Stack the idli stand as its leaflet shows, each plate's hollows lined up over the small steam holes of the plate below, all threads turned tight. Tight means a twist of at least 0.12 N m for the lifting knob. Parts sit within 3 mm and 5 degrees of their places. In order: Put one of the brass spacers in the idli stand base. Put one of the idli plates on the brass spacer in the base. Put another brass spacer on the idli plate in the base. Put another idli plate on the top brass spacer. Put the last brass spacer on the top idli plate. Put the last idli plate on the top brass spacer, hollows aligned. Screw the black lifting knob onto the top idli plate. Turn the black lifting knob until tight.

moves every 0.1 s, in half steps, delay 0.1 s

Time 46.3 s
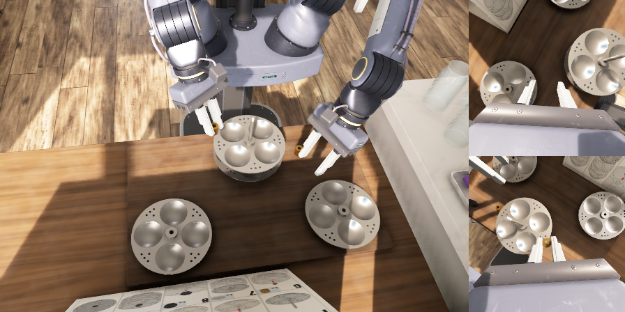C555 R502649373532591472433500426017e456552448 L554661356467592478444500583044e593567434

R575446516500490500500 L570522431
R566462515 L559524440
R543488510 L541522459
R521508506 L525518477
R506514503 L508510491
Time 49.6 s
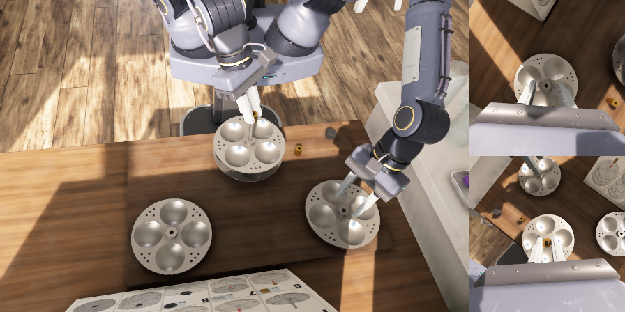C555 R520645376533591474438500421017e463551448 L571669339470593478442500581044e597580422

R500500503
hold
hold
R499508501 L499504501
R499522501 L499512501500498500500
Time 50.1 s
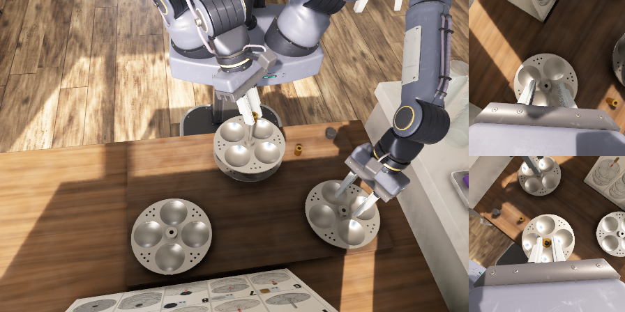C555 R520645376533591474438500421017e463551447 L571669339470593478442500581044e597580422

R499542501 L500522503
R499558501 L500530503
R499558501 L501530501501500499500
R500550503 L500526503
R500534503 L499516501
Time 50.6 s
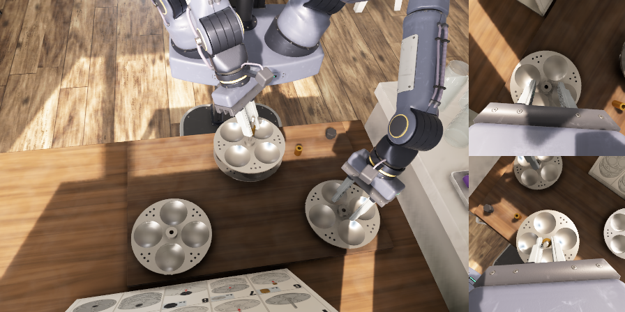C555 R520656376533591474438500421017e467553441 L571675339470593479441500581044e597582420

R500520503 L499512501
R499508501
hold
hold
R499500501500498500521 L499498501500500500470
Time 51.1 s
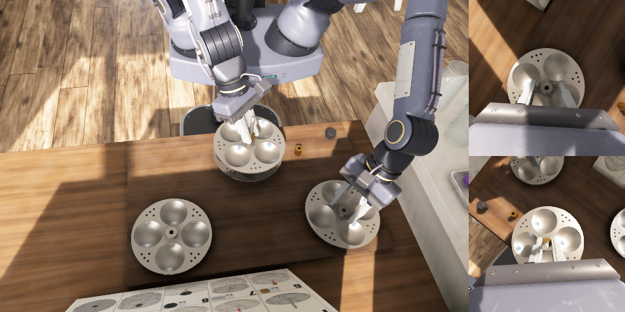C555 R520662376533591474438500421017e468554438 L571678339470593479441500581044e597584419

hold
R499500501500500500500
hold
L500498503
hold
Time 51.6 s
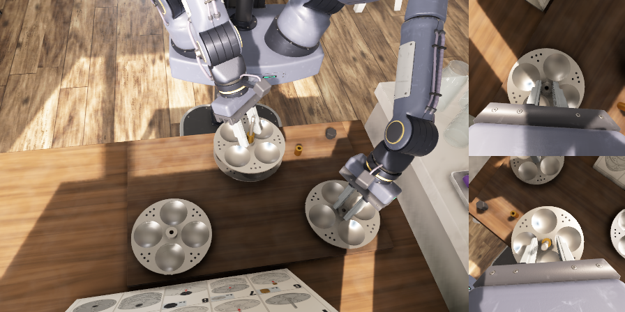C555 R520662376533591474438500421038e468554438 L571678339470593479441500581022e597584419

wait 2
R495486506500500500506 L496484504
R488468510 L489468509
R478442518 L479438516
R469422521 L470416524e492456534
R458404521500502500500 L460398531
